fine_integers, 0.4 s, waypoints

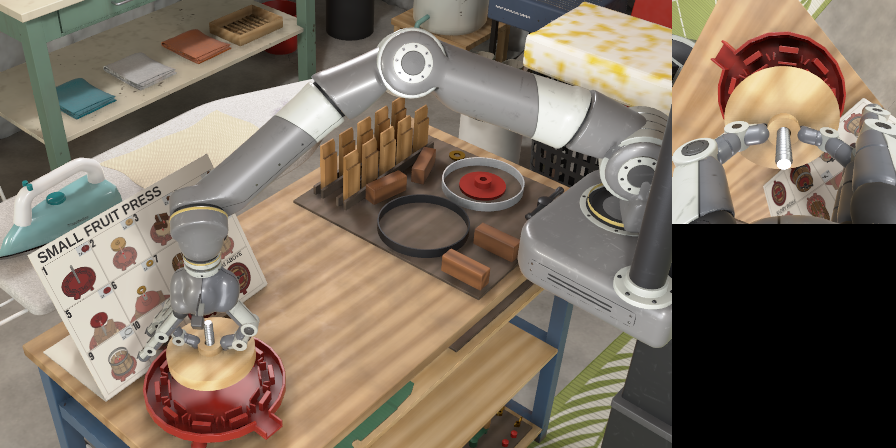R 503 535 143, 1 2 -100, 76 65 2, 34, tips 0 -30 158, 30 108 170, 0 27 160, -30 108 170. Base. Camera -435 1197 1266, 55 -57 -61, -72 -69 0
50266,53532,14334,-13171,-28510,-363,3380,0,-3028,15752,3034,10790,17039,0,2682,16009,-3034,10791,17038,0,0,0

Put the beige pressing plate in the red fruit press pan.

50309,53500,10397,-13178,-28519,-422,1902,0,-1864,15247,3034,10838,16966,0,883,15231,-3034,10841,16964,0,0,0
